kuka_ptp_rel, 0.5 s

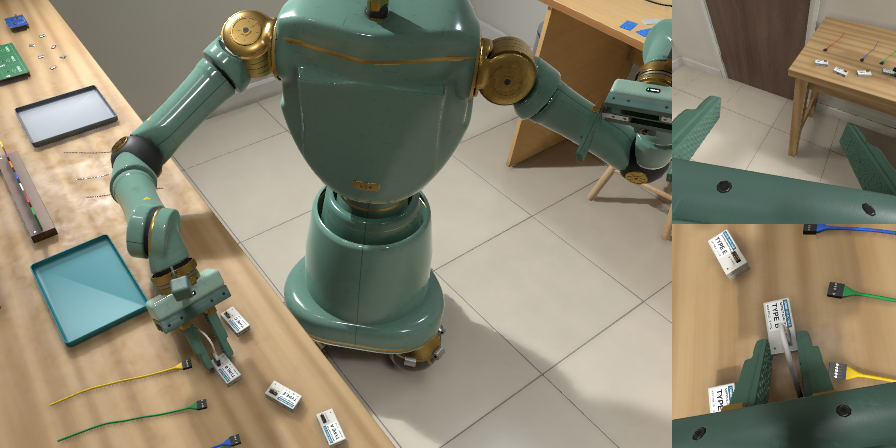R joints 74 36 -48 88 -134 82 -37, 683 -157 18, 41 49 -77, 77 -64 0, 24. L joints 27 60 55 134 -124 115 -39, 430 393 285, 85 -33 -42, -43 -88 -18, 110. Torso joints 160. Camera 1157 110 809, -70 -12 -70, -18 98 1

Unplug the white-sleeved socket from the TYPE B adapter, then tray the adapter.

R: PTP_REL {A1 2.51, A2 0.42, A3 -0.19, A4 0.71, A5 0.41, A6 2.37, A7 0.45}
R: GRIP(0.0)
L: PTP_REL {A1 1.78, A2 0.08, A3 -5.32, A4 1.37, A5 2.00, A6 -2.57, A7 2.60}
L: GRIP(107.0)
